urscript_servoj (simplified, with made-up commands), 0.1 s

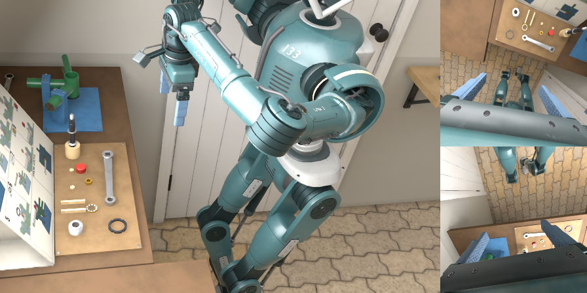R joints 108 47 -91 130 -73 91 -97, 321 -146 262, 0 0 -100, 0 100 0, 110. L joints 110 31 -86 103 110 -100 75, 406 91 333, 0 0 -100, 0 -100 0, 110. Torso joints 471. Base. Camera 723 996 1040, -34 -68 -64, -93 32 16
right: servoj([1.8817, 0.8166, -1.5905, 2.2655, -1.2756, 1.5922, -1.6893])
right: rq_move(0)
left: servoj([1.9143, 0.5364, -1.4984, 1.7968, 1.9182, -1.7399, 1.3030])
left: rq_move(0)
set_torso([0.471])
set_base([0.000, 0.000, 0.0000])

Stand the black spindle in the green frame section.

right: servoj([1.8814, 0.8152, -1.5909, 2.2640, -1.2753, 1.5927, -1.6898])
left: servoj([1.9136, 0.5367, -1.4983, 1.7959, 1.9184, -1.7398, 1.3017])
set_base([0.035, 0.029, -0.0274])
